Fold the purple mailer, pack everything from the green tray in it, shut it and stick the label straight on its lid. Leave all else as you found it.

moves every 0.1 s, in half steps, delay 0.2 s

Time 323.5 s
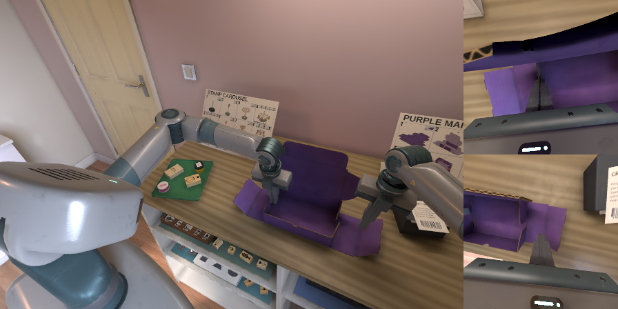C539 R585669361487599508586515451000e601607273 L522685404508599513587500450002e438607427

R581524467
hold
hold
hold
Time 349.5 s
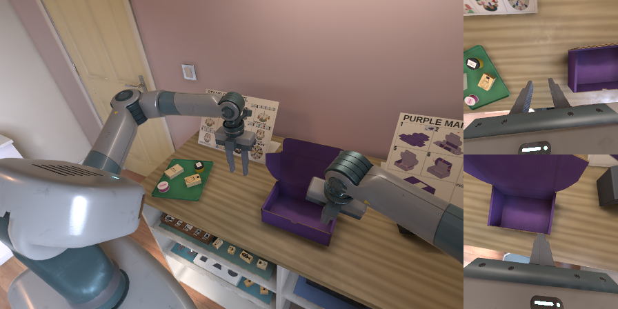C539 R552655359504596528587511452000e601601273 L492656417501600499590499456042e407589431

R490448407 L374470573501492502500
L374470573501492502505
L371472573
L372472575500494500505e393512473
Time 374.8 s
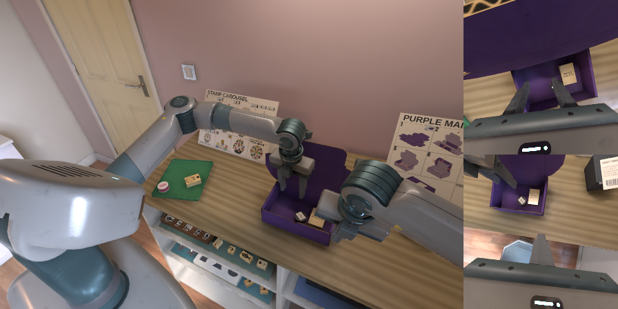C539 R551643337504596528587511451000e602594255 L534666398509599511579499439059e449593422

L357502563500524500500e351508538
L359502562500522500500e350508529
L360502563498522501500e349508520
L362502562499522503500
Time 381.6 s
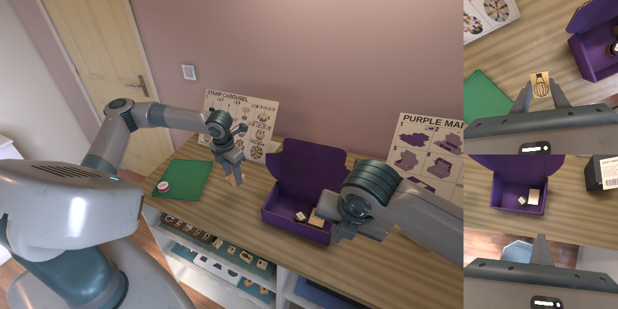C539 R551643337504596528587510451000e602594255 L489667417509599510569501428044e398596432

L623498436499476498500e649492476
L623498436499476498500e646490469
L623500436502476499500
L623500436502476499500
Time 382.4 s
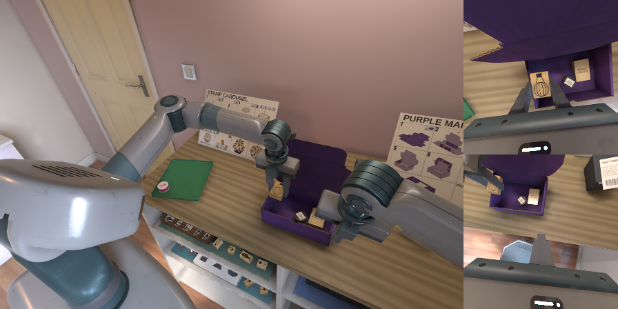C539 R551643337504596528587510451000e602594255 L527668399506599512586501448044e443594425

L502498496
hold
hold
L509528518
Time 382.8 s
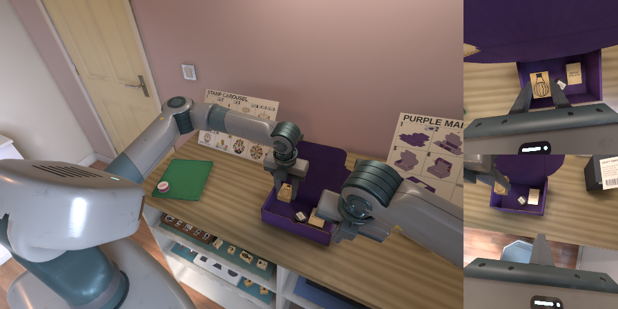C539 R551643337504596528587510451000e602594255 L532668396507599512587500451044e449594422

L517558534
L516590537e514558500
L511602524e510560501
L503590512
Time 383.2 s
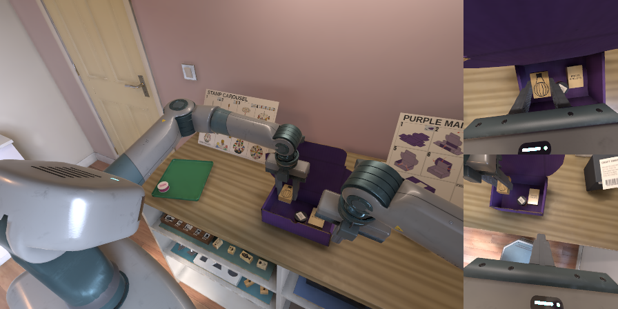C539 R551643336504596528587511451000e602594255 L533672399507599512587500451044e450597422

L499566503
L497538499
hold
hold
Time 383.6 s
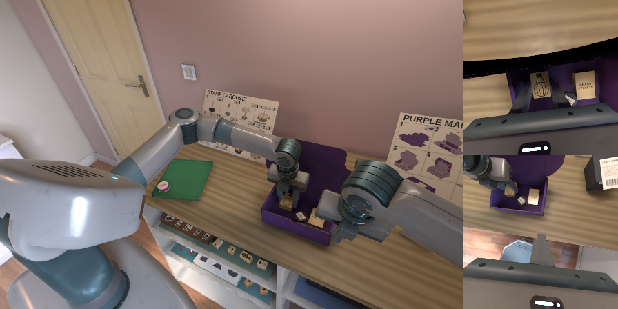C539 R551643337504596528587510451000e602594255 L535686401507599512587500451044e451605422

hold
hold
hold
L497498499500500500511
hold
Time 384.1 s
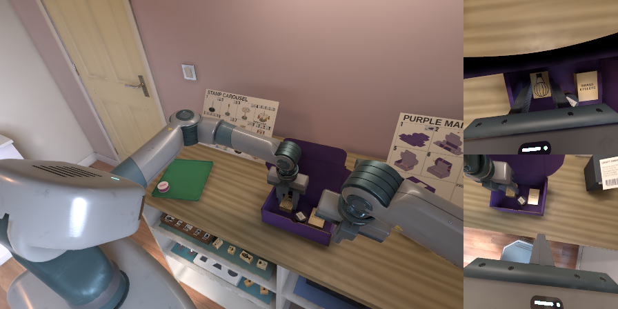C539 R551643337504596528587510451000e602594255 L535688401507599512587500451044e451606422

hold
hold
L498476501
L498438501
L494400502
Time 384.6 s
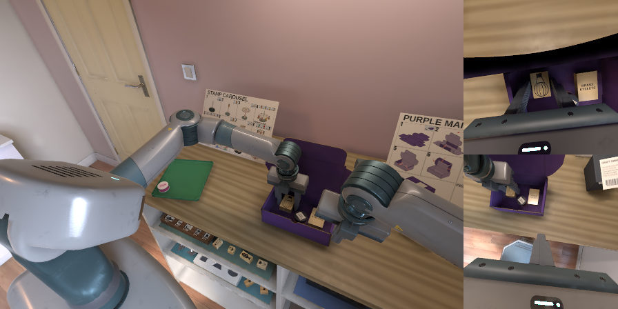C539 R551643337504596528587511451000e602594255 L535688401507599512587500451055e451606422

L489374502e486426500
L465384508498506501500
L431416518498514501500
L396454526498522504500
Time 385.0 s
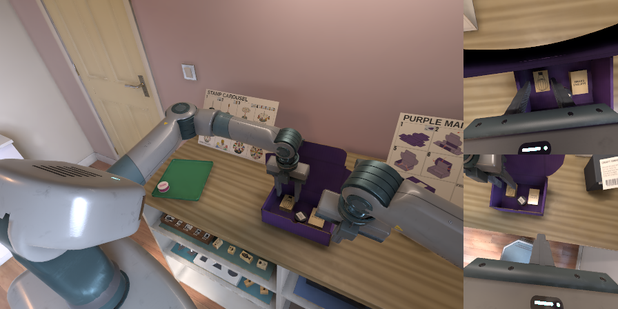C539 R551643337504596528587511451000e602594255 L534676402507599512587500451055e450600422

L374480533498528504500
L365494534496530505503
L363500535496530505500e368506535
L363502535496530505500e368508527
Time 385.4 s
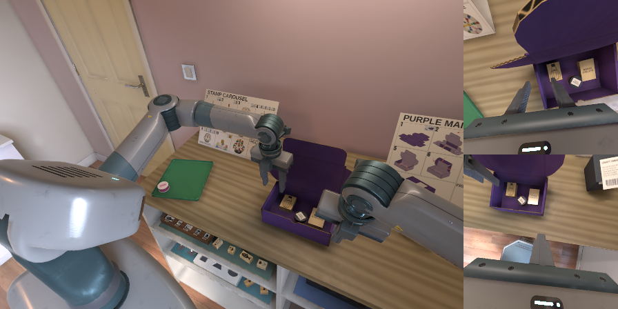C539 R551643337504596528587511451000e602594255 L519666406507599511581500441056e437594427

L362502536499528506500e362506522
L362502536499528506500e362510514
L362502536499528506500e362510507
L363500535496530505500
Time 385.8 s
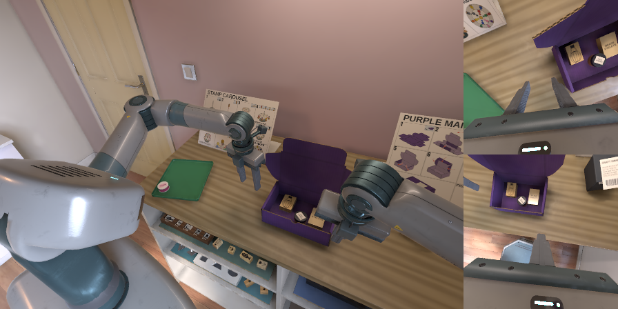C539 R551643337504596528587511451000e602594255 L501666410507599508572501430058e416595431

L363500535496530505500
L362500533496530505500
L362502533499528506500
L363502535499528506503
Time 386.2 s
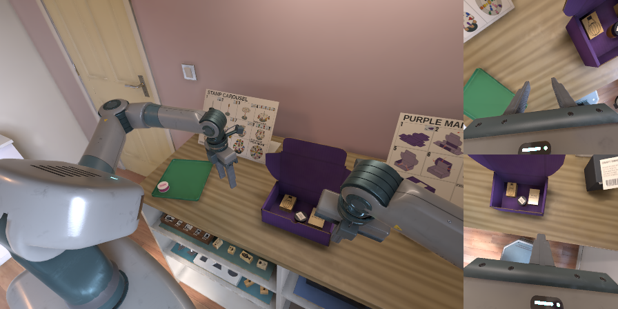C539 R551643337504596528587511451000e602594255 L477666417506600505558501419058e393596432

L365502534499528506500
L365502534498530504500e370514457
L363502535498530504500
L363502535498530504500
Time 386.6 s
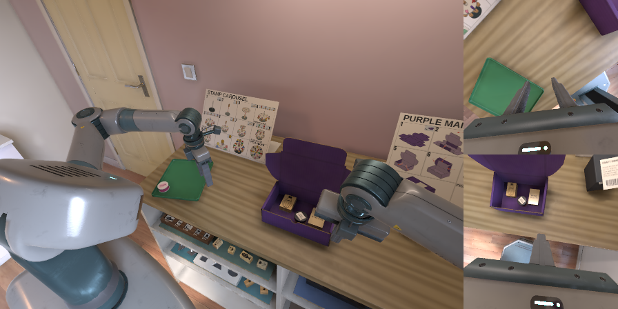C539 R551643337504596528587510451000e602594255 L457667422504600504545501411058e371600428

L364502532499530506500
L364502532499530506500
L365500534499528506500
L365500534498528504500
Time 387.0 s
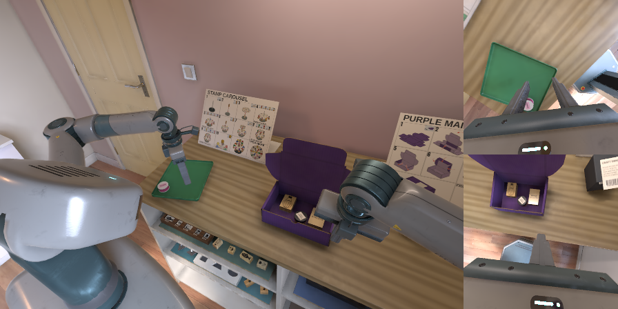C539 R551643337504596528587510451000e602594255 L436668428503600502530501405061e351603419

L363500535497528507500
L385500528498524504503
L424500518
L464498506499510503500
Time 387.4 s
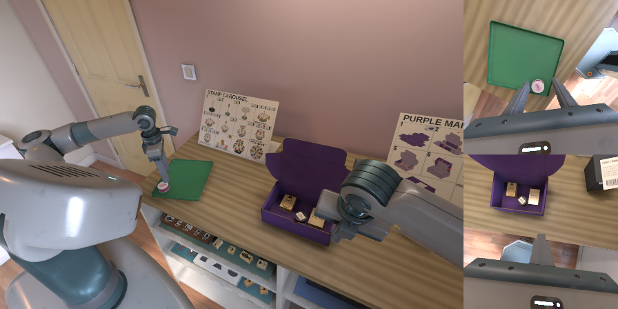C539 R551643337504596528587510451000e602594255 L417668433502600500517500401061e335606408

L487498501501504502500
hold
hold
hold
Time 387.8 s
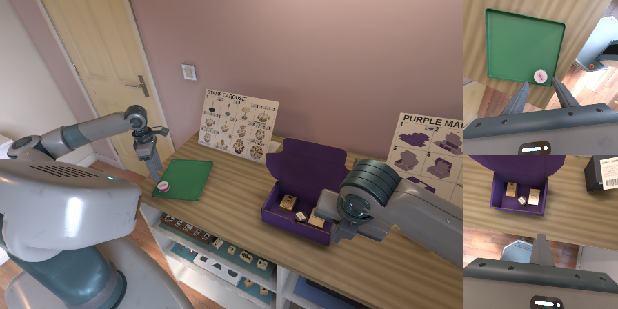C539 R551643337504596528587510451000e602594255 L408668435501600499510499400064e329608403

hold
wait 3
L502498496
hold
L502496496
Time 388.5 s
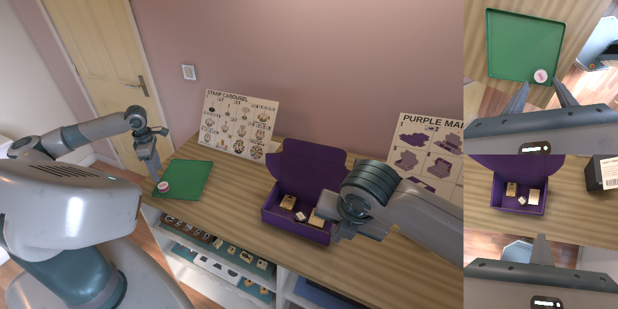C539 R551643337504596528587510451000e602594255 L408668435500600500510500400064e329608403

hold
hold
L501528497501500490500
L501558497502500480497
L498582497502500477500
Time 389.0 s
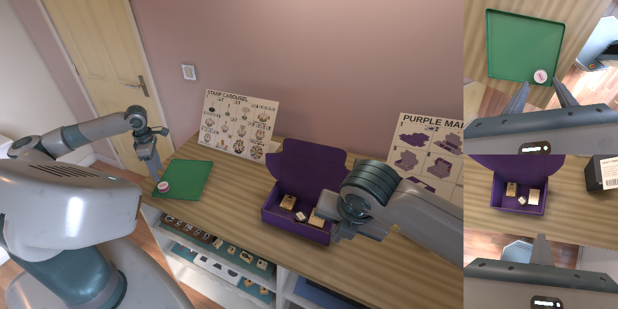C539 R551643337504596528587510451000e602594255 L408668435500600500510500400064e329608403

L498584497503500479500
L500578496502500485497
L501566497
L501546497
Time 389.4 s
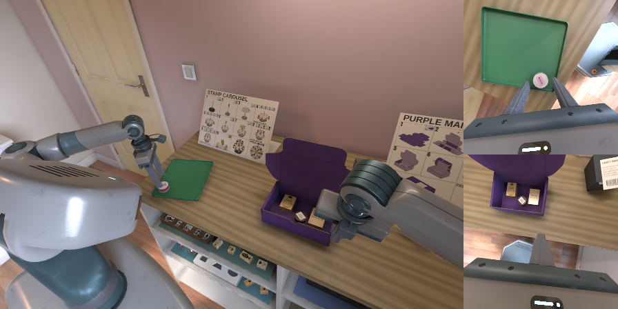C539 R551643337504596528587510451000e602594255 L408678435510600500510499400061e324610398

hold
hold
hold
hold
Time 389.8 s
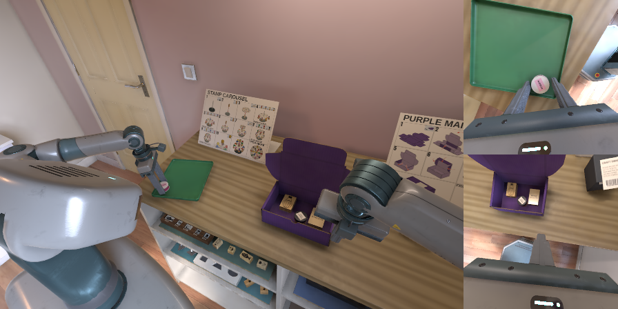C539 R551643337504596528587510451000e602594255 L408687435514599501510499400058e323611397

L501498497500500500497
L501498497500500500496
hold
L501496497500500500497
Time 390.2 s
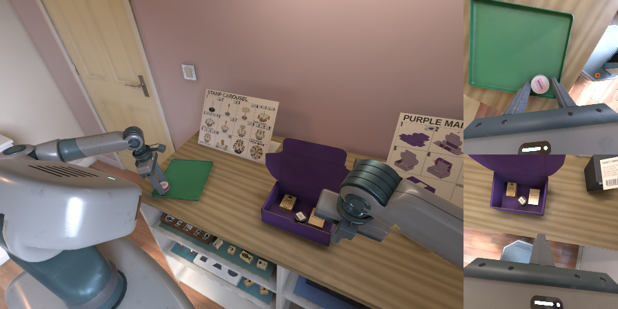C539 R551643337504596528587510451000e602594255 L408687435514599501510499400054e323611397

hold
L501496497500500500497
hold
L499498498502500499497
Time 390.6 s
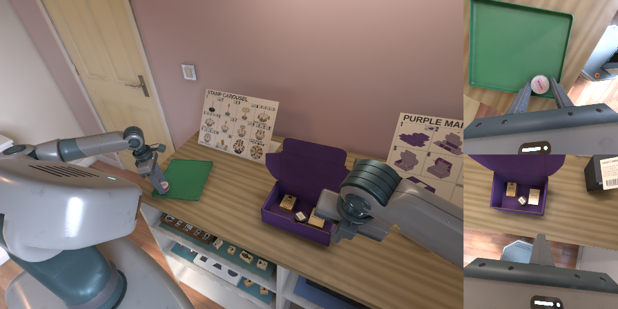C539 R551643337504596528587510451000e602594255 L408687435514599501510499400051e323611397

hold
hold
hold
hold
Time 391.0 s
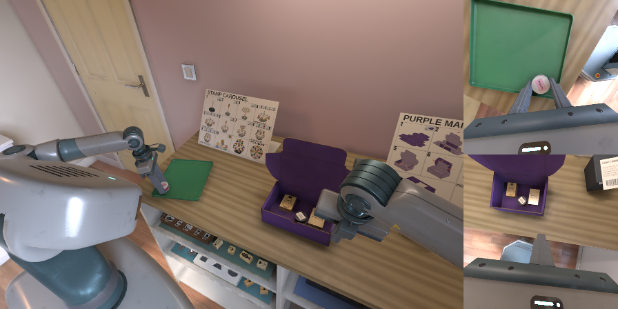C539 R551643337504596528587510451000e602594255 L408687435514599501510500400046e323611397

L501460497
L505424497501498502500
L526396488501488502500
L552396477500476500500
L582412464500466500500
